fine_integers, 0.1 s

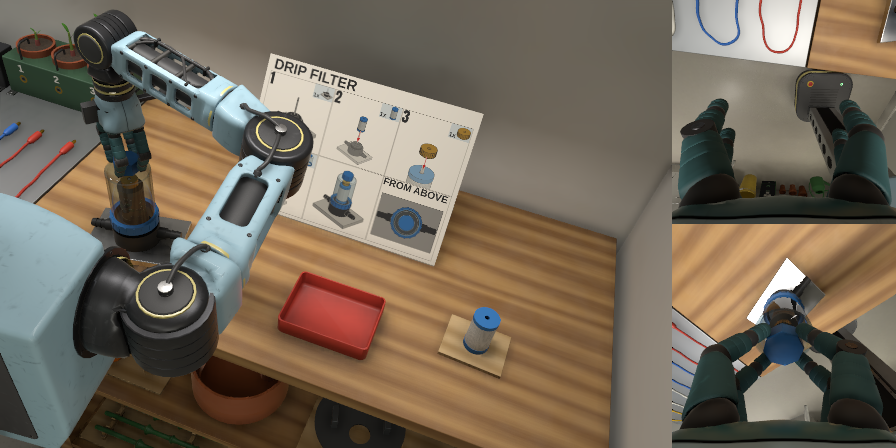R 445 19 197, 0 0 -100, -70 -71 0, 24, tips 19 -21 130, 19 20 131, -19 19 131, -19 -21 131. L 287 330 234, 0 0 -100, 0 -100 0, 112, tips 19 66 131, 19 -66 131, -19 -66 131, -19 66 131. Base. Camera -304 -441 896, 71 9 -69, 23 -97 11
44452,1947,19696,-29057,11932,-50,2444,1936,-2076,12989,1857,1988,13093,-1857,1948,13079,-1857,-2107,13071,28659,33009,23358,31389,10,-20,11170,1856,6609,13105,1857,-6614,13101,-1857,-6615,13101,-1857,6612,13102,0,0,0

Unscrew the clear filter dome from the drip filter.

44658,1946,19736,-29328,11285,-34,3191,1936,-2534,12987,1857,2319,13089,-1857,2283,13075,-1857,-2562,13070,28681,32996,23357,31402,9,-26,11170,1856,6609,13105,1857,-6614,13101,-1857,-6615,13101,-1857,6612,13102,-7,-5,1
